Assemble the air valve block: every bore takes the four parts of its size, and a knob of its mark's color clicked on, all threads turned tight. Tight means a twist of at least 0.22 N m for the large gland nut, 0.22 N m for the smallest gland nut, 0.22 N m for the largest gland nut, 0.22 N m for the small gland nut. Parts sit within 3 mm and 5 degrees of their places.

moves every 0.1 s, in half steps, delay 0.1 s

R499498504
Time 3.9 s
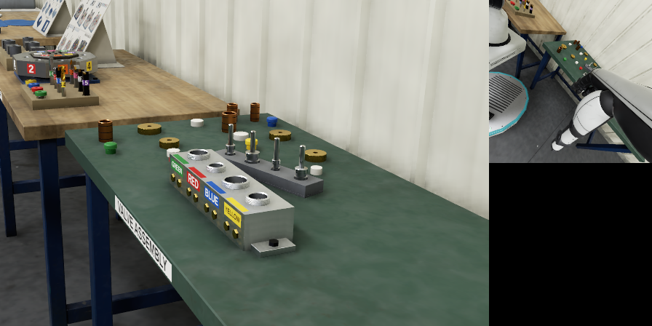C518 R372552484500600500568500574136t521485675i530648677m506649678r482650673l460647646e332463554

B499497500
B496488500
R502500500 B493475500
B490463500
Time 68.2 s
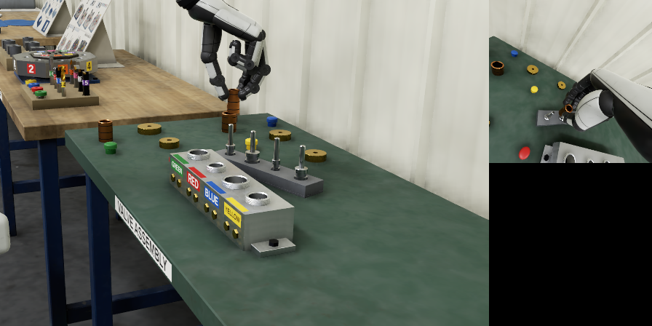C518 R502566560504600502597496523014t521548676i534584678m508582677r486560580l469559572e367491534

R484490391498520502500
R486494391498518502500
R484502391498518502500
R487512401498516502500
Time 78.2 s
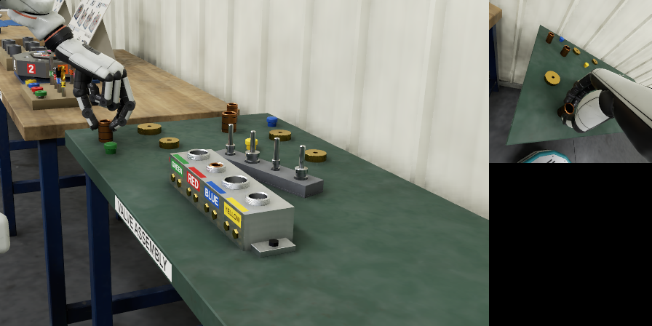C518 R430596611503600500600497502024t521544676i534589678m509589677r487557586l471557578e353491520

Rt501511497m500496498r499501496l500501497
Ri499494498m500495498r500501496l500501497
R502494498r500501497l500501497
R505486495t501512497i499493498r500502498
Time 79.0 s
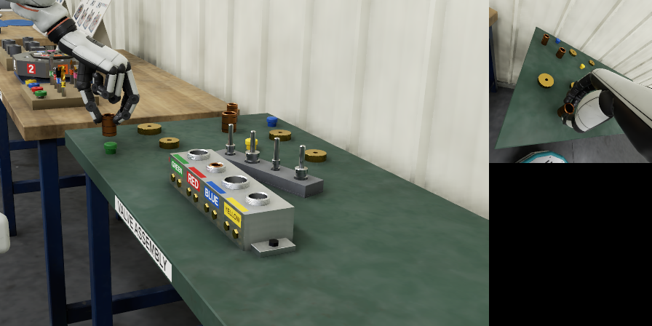C518 R436589604503600500600497502023t521544676i534589678m509589677r486560580l469559572e348493516

R560462423r500502499
R565466418
R565468416498502498500
R566472414
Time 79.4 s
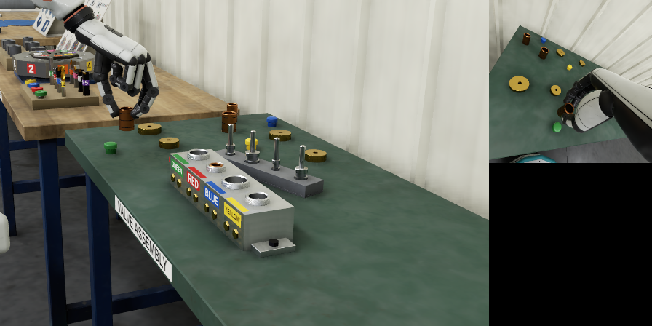C518 R450582587502600501600498502023t521544676i534588678m509588677r486561579l469560572e339494516

R566474414498502498500t502514496
R568476414
R568480414498502498500
R568482414
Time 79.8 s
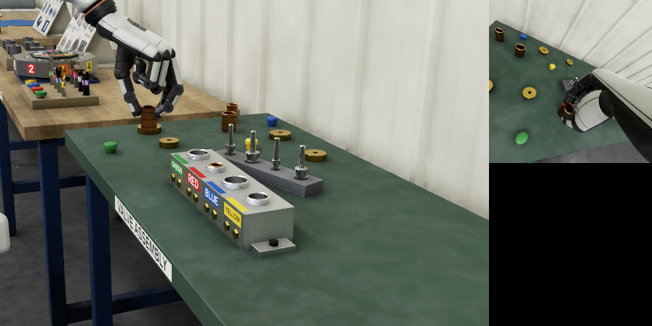C518 R465577569502600501600498502023t521544676i534588678m509589677r486561579l469560572e337494524

R568484414498502498500
R568484414
R563488419
R556492427
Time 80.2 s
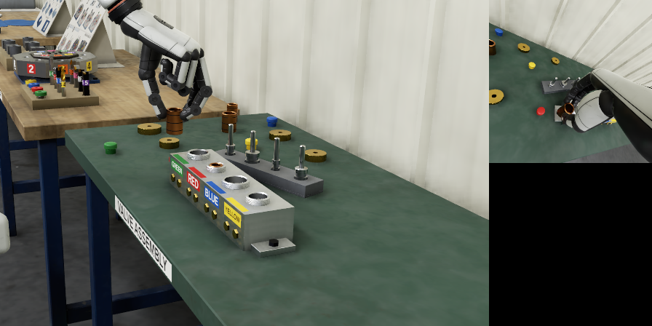C518 R480574549502600501600498501023t521544676i534588678m509589677r486561579l469560572e344492531

R546498439498502498500
R536502452
R524504471
R514506484
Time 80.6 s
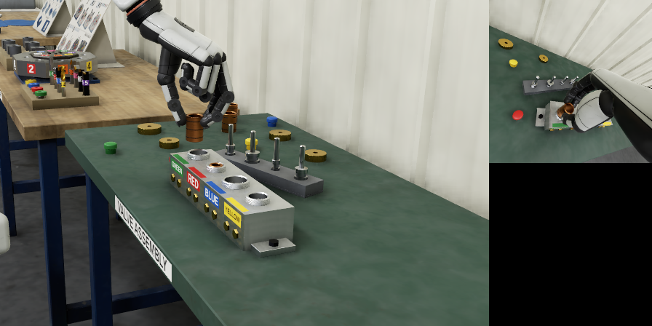C518 R488574540502600500600498501023t521544676i534588678m509589677r486561579l469560572e352491533

R507504493
R502502498
hold
R498500500
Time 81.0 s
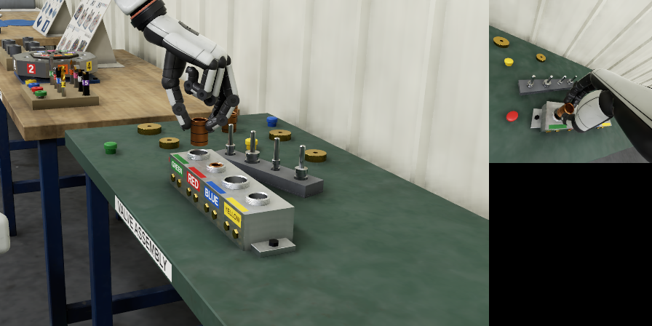C518 R489575539503600500600497500023t521544676i534588678m509589677r486561579l469560572e353491533

hold
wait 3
R498498502
hold
hold
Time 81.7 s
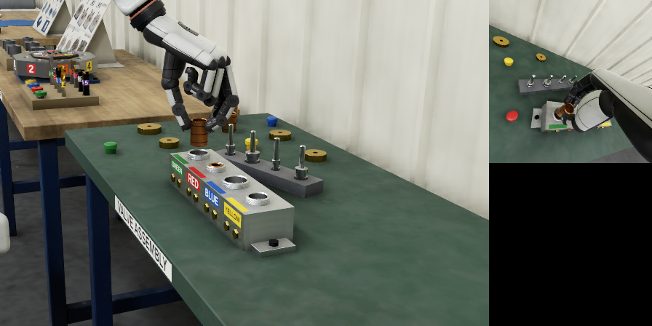C518 R488575539503600500600497500023t521544676i534588678m509589677r486561579l469560572e352491533

hold
Rt503514496
R500502502
R500506502
R498508500
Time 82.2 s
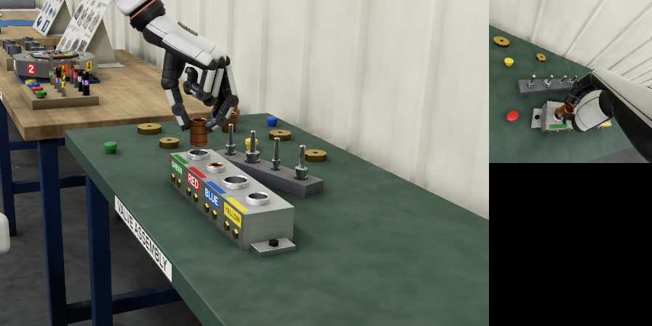C518 R488576539503600500600497500023t522544676i534589678m509588677r486561579l469560572e353491533

R498508500
R498510500
R500510500
R500510500
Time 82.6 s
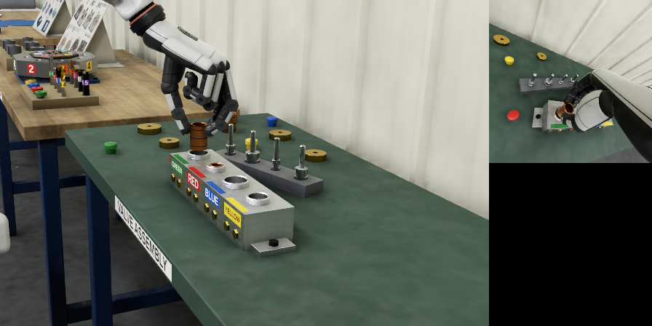C518 R488578539503600500600497500023t522544676i534589678m509588677r486561579l469560572e353491533

R498510500
R498510500
R500510500
R500510500
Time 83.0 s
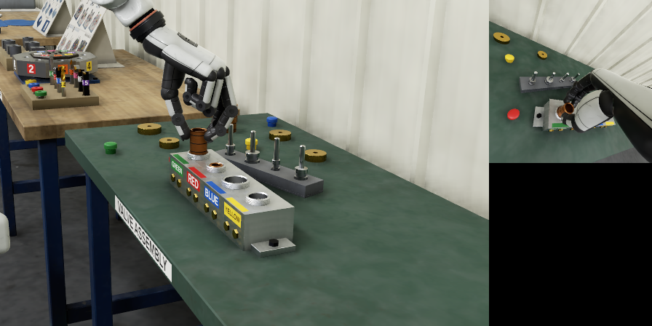C518 R488580539503600500600497500023t522544676i534589678m509588677r486561579l469560572e354491533

R498510500
R498510500
R500510500
R500510502
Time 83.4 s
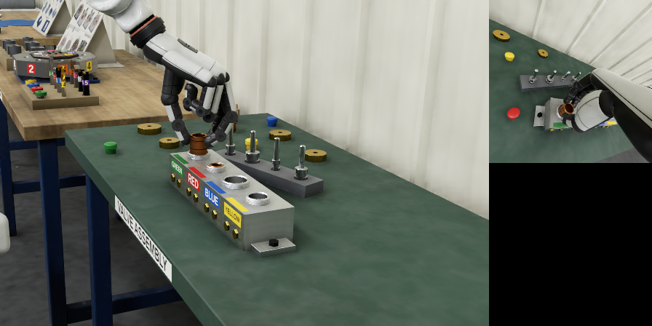C518 R488583539503600500600497500023t522544676i534589678m509588677r486561579l469560572e354491533

R498508502
R498504500
hold
hold
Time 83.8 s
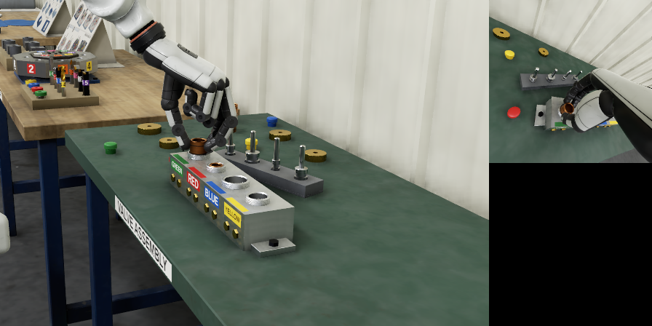C518 R488585539503600500600497500023t522544676i534589678m509588677r486561579l469560572e355490533

hold
R500500502500498500500t501508498i499495499m500497499
Rt500501500i500499500m500499500
R500498500500498500500t500499500i500501500m500501500
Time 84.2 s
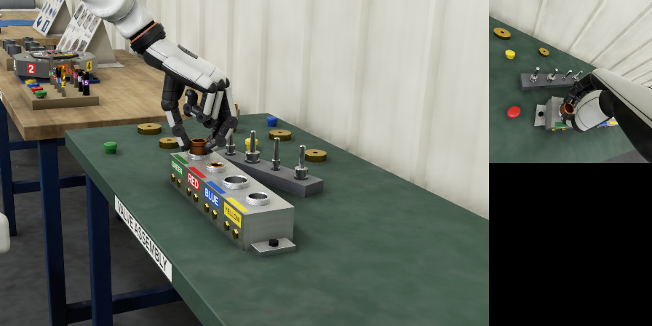C518 R488585539503600500600497501024t522543676i534589678m509589678r486561579l469560572e355490533

Rt500499500i500502500m500501500
R498494502t500499500i500502500m500502500
R499488506t500498500i500503500m500503500
R501480520t500493500i500507500m500508500r500499502l500499502
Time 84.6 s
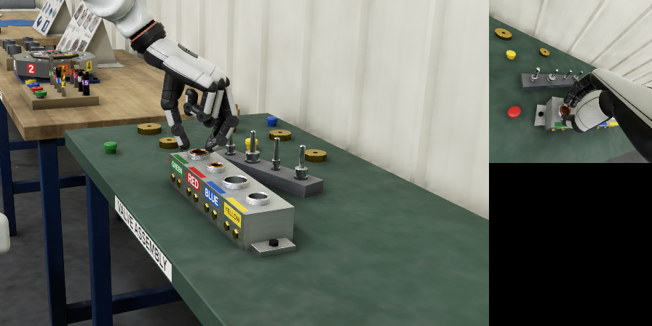C518 R488584540503600500600497502029t522542677i534592678m509591678r486561579l469560572e355491533

R505476539t500488500i499511500m500512500r500497509l501497507
R508476564r500498506l501498505
R510480582r500496506l501498507
R512484596t500498500r500497505l501499506
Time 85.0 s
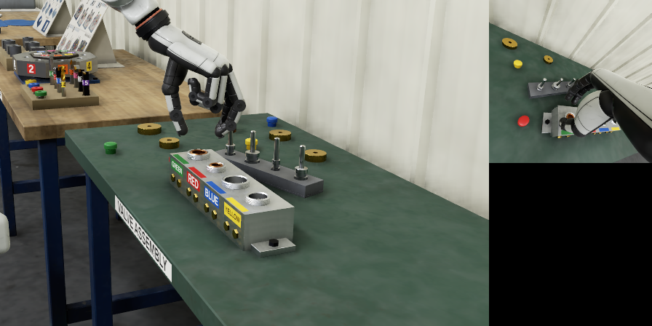C518 R490578555503600500600497502052t522530677i533603678m509603678r486557588l469556580e356490532

R513488603l501499506
R514492609502498500500r500500503l500500502
R514496607r500501502l500500501
R512500606r500501502
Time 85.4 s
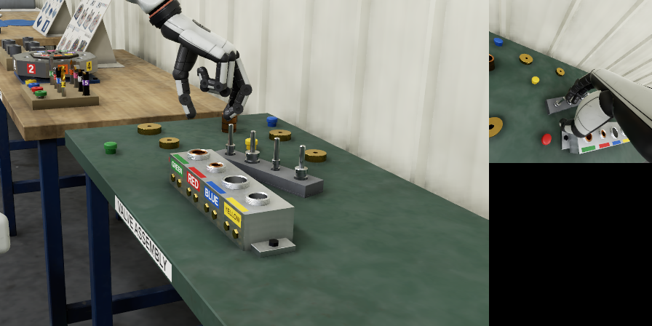C518 R493577579502600500600498502052t522529677i533603678m509603678r486556592l469556584e364491535

R512502608502498498500r500501502
R512502608
R512504606
R515508605502498500500
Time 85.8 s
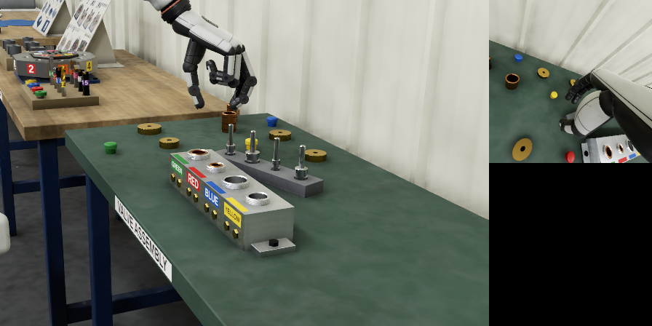C518 R495578600503600500600497502053t522529677i533603678m509603678r486557594l469556584e374492542

R513510604
R513512604502498498500
R513514603
R512520594
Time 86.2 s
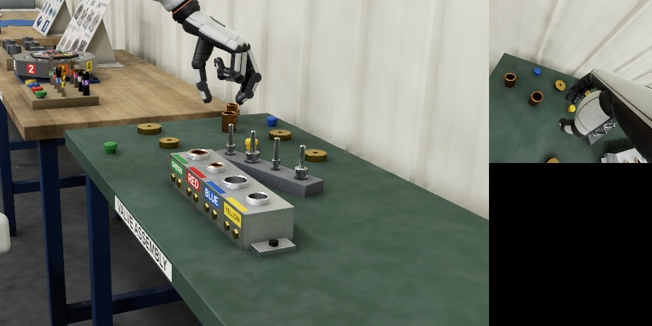C518 R498581625503600500600498503053t522529677i533603678m509603678r486557594l469556584e385497553

R510522582
R506522565
R506522547502498498500
R503518527
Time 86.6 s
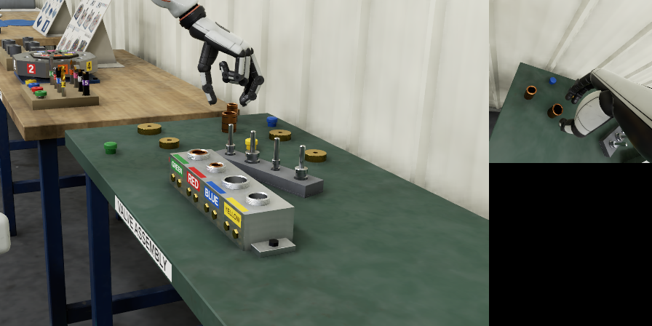C518 R500586638503600500600497504053t522529677i533603678m509603678r486557594l469556584e391502562

R501516510
R500506502
R500504500
R500500498500500500500
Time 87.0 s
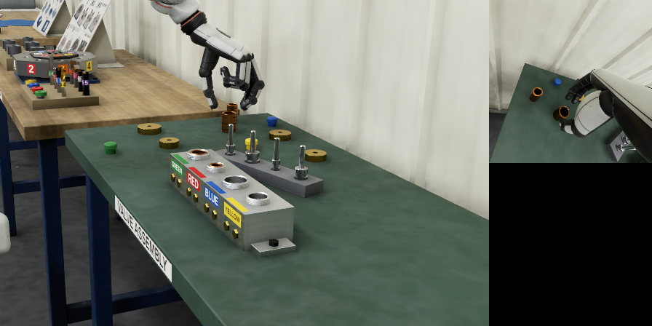C518 R500589640503600500600497504053t522529677i533603678m509603678r486557594l469556584e392503563

hold
hold
R498498498
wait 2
R498498498
R499498496
hold
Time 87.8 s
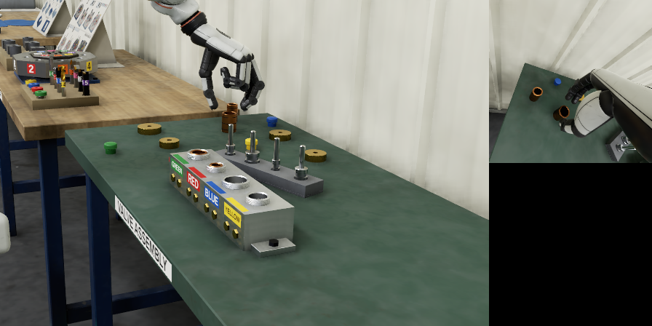C518 R500589639503600500600497504053t522529677i533603678m509603678r486557594l469556584e392503563

hold
hold
R498516498t500505500i500494500m500495500
R498534498
R498536498t500505500i500494500m500495500
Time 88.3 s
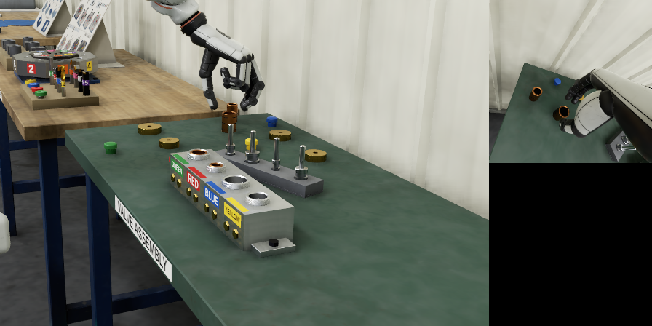C518 R500591639503600500600497504047t522532677i533599678m509601678r486557594l469556584e392503564

R500522498t500504500i500494500m500495500
Rt500504500i500494500m500495500
Rt499504500i500494500m500495500
R498498500t499504500i500494500m500495500
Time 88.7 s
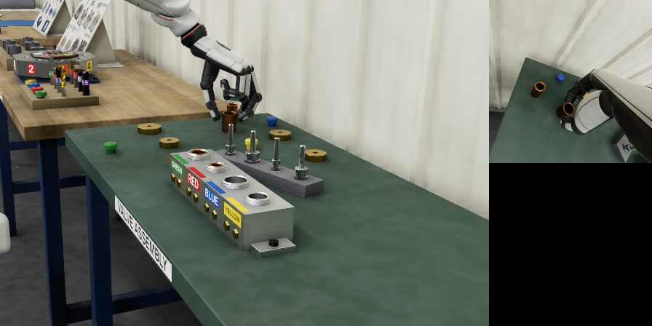C518 R500596639503600500600497504034t522537677i533592679m509594678r486557594l469556584e393504564

Rt500504500i500499499m500495500
Rt500499500i500500499m500495500
R498498498t500502500i500497499m499500500
Rt501507498i499493499m500498499r500500498l501500499
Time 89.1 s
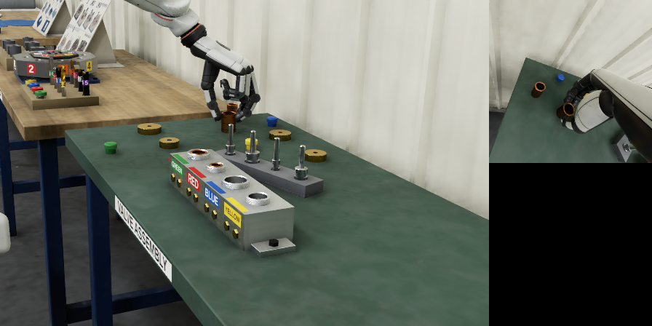C518 R500596639503600500600497504031t521538677i534591678m509589678r486557594l469556584e393504564

Rt501513497i499492499m500496498r500500496l501501496
Rr500500496
Rr500500496l501501496
Ri499493498r500500496l501501497
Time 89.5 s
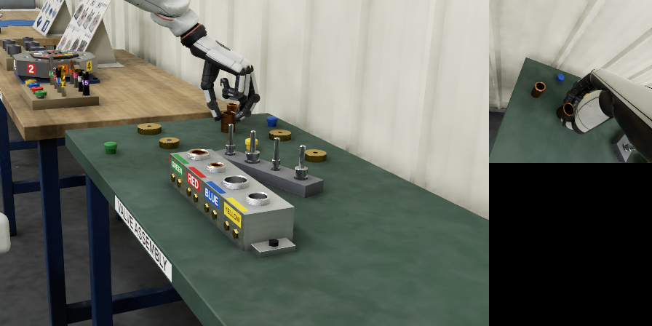C518 R500596639503600500600497504028t521540676i534589679m509589678r486557590l470557581e393503564

Rr500500496l500501497
Rr500501496l500500497
Rr500501496l500501497
hold
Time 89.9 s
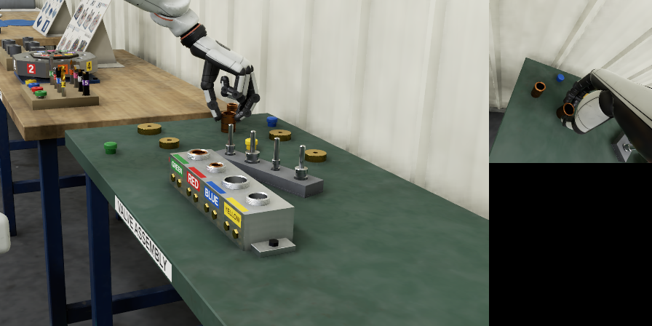C518 R500596639503600500600497504028t521540677i534588678m509589678r486557584l470558576e393503564

R498494498r499501497l500501497
R499486496
R499470490r499502498l500501498
R501454480t502512497
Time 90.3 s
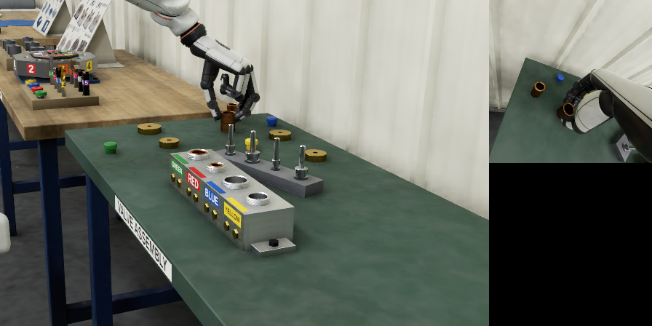C518 R500594639503600500600497504028t520540677i534589679m509589678r486558581l469559573e392503563

R501444458t502513497i499492498m500495498r500502499
R502442436t502514497r500502499
R502446420t502516496i498491497m499494497
R502452407m499494498
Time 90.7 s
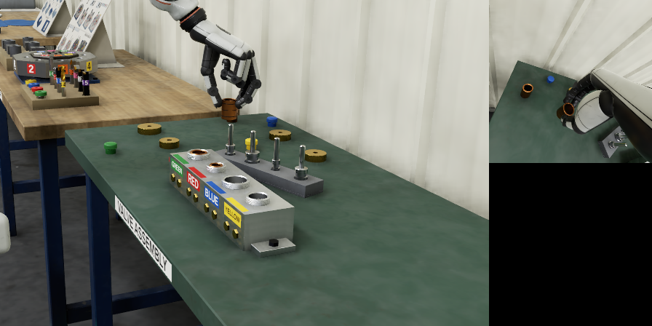C518 R501582626503600501600497504027t521540676i534588679m509589677r486561580l469560572e387498555

R503460402
R503466400500502502500
R503472398
R501476397498502500500
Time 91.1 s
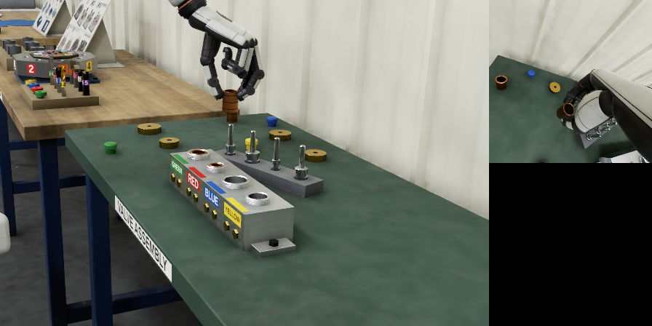C518 R502574605503600501600497504027t520540676i534589678m509589678r486561580l469560572e380494545

R501478395498502500500
R501480397
R501482397
R503484398
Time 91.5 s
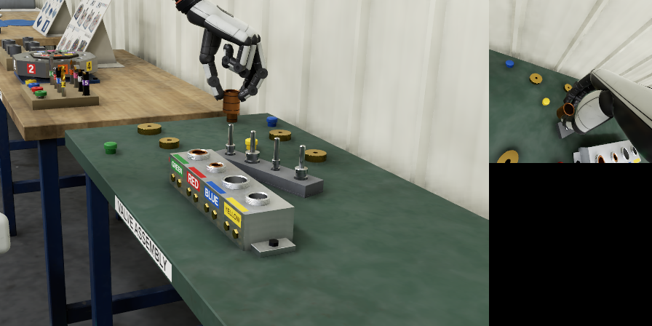C518 R503571585503600501600497503027t520540676i534589678m509589678r486561580l469560572e373492538

R503486396498502500500
R502490393
R501490395500502500500
R501492395
